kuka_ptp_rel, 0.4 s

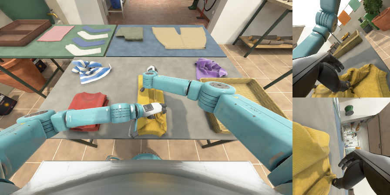R joints 71 5 -89 65 0 -73 53, 660 -73 847, 39 -54 -75, 91 32 25, 41, tips 15 19 125, 21 75 126, 4 75 125. L joints 51 31 -81 122 20 -41 31, 360 -64 855, 16 -34 -93, -39 84 -38, 41, tips 15 -19 124, 21 -74 125, 4 -75 125. Torso joints 289. Base. Head 0 56. Camera 146 0 1331, 56 0 -83, 0 -100 0

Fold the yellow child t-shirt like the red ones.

R: PTP_REL {A1 2.24, A2 7.58, A3 7.35, A4 8.92, A5 12.85, A6 4.91, A7 -6.14}
R: GRIP(40.7)
L: PTP_REL {A1 5.42, A2 -5.85, A3 1.21, A4 2.54, A5 4.28, A6 -17.17, A7 5.88}
L: GRIP(40.4)
